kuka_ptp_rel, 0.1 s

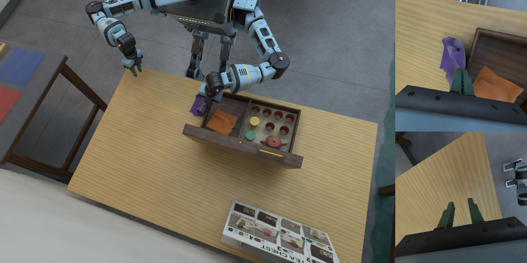R joints 127 58 -86 123 86 -91 -15, 472 -251 90, 18 0 -98, -97 17 -18, 32. L joints 116 44 -74 101 95 -90 56, 532 182 83, 0 -25 -97, 1 97 -25, 2. Torso joints 315. Base. Camera 1070 459 1222, -30 -22 -93, -33 94 -11

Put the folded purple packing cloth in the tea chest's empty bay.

R: PTP_REL {A1 0.09, A2 0.00, A3 0.06, A4 0.01, A5 0.08, A6 -0.07, A7 0.01}
L: PTP_REL {A1 0.24, A2 1.14, A3 -0.42, A4 0.13, A5 0.40, A6 0.27, A7 -0.96}
L: GRIP(2.0)
